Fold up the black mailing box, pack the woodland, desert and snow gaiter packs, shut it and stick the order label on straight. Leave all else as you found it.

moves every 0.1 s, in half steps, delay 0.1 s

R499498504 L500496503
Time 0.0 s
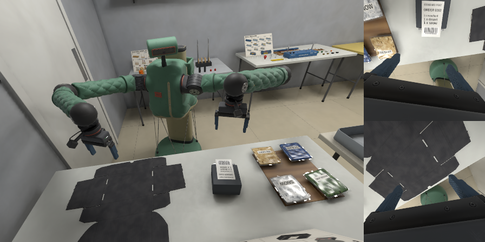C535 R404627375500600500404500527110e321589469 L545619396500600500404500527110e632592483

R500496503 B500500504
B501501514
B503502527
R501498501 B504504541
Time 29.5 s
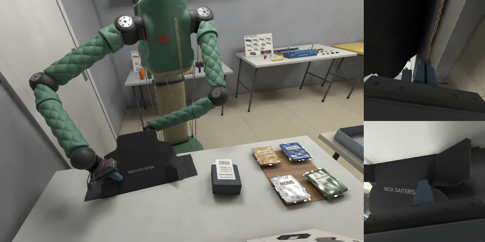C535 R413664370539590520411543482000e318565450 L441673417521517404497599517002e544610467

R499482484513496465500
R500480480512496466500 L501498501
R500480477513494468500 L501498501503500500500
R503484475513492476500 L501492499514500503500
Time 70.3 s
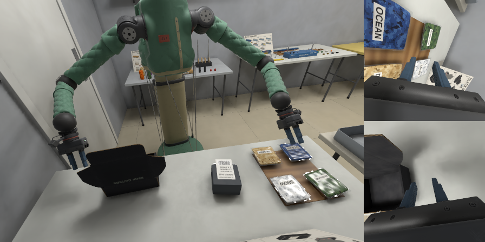C535 R371642371519586453403511480036e300589508 L628644392520567429515426434040e642598555

L546556453497496503500e473528449
L515540466
L503512489
hold
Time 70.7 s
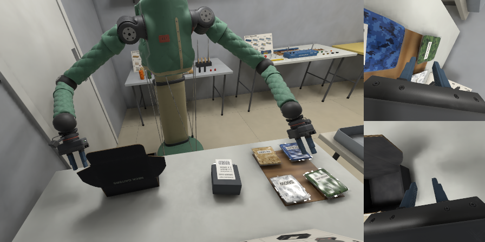C535 R372642371519586453403511480036e300589508 L638653385521567429519426436040e639601550

hold
hold
hold
R499498501 L500500500
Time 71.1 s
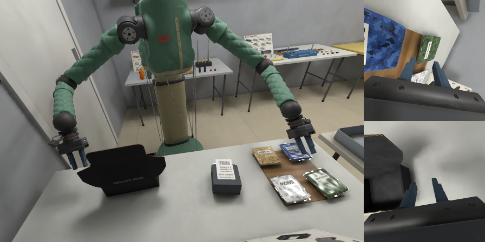C535 R371642371519586453403511480036e299589508 L637653385521567428519425436040e639601550

R497498503 L497500500
L496500501
hold
hold
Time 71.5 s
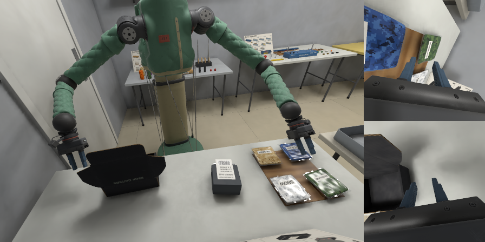C535 R371642371519586453403511480036e299589508 L637653385521567428519425436040e639602549

hold
L507522482
L512548461
L513560454500502500500
L513556454e468518439
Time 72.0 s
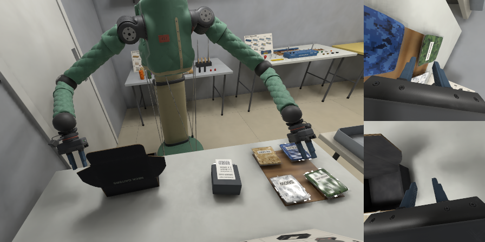C535 R371642372519586453403511480036e299589508 L638658380521567428519426436040e636604545

L515540458e474510442
L513526462
L510510468
L509502475500500500460
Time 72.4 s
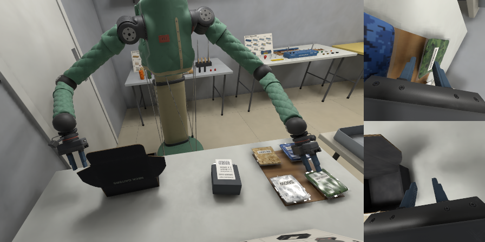C535 R371642371519586453403511480036e299589508 L640668371520567428518426436040e631607535

L506496486
L504492499
L501486504
L500486506
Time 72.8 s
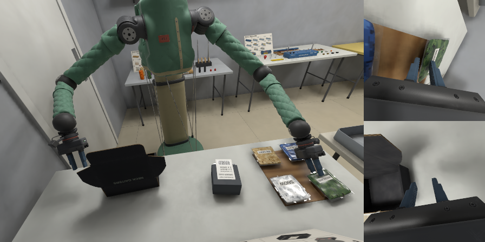C535 R371642371519586453403511480036e299588508 L642668367520567428518425436022e629607531

L500488506
L500486506
L498470510
L497452514e517480503
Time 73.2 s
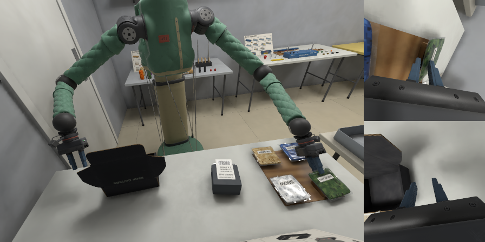C535 R371642371519586453403511480036e299589508 L641665367520566428518425436018e630606532

L497436520e524474507
L495426521e524472510
L494422523e522474509
L497428520e520476506
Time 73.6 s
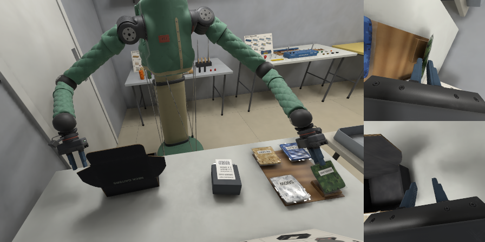C535 R371642371519586453403511480036e299588508 L641652370520566428518425436011e636601536

L497452511
hold
hold
L501498501
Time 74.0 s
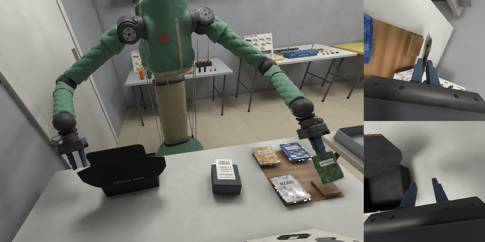C535 R371642371519586453403511480036e299589508 L640643373520567428518426436010e639598538

hold
hold
L501496504
L503496506
